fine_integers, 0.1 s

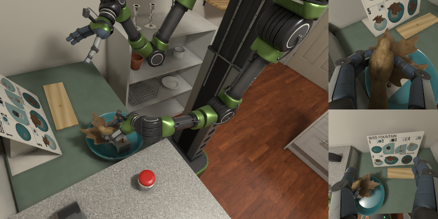R 600 -202 1218, 76 0 -65, 1 -100 1, 126, tips 0 -75 146, 12 74 147, -12 74 147. L 587 3 945, 60 -47 -65, -65 -76 -5, 41, tips 0 29 144, 12 -29 146, -12 -30 147. Base. Camera 802 470 1650, -52 -47 -72, -79 58 19
59999,-20156,121799,28476,122,13182,12610,0,-7479,14552,1152,7353,14670,-1152,7394,14656,58665,292,94457,24745,-9452,11680,4130,0,2896,14426,1152,-2901,14627,-1151,-2986,14655,0,0,0

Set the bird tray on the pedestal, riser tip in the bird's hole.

59924,-20135,121843,28474,120,13191,12610,0,-7488,14594,1151,7323,14700,-1151,7454,14685,55489,408,94199,24656,-9477,11932,2629,0,-15,13403,1152,-370,13758,-1152,-363,13767,20,-11,-2
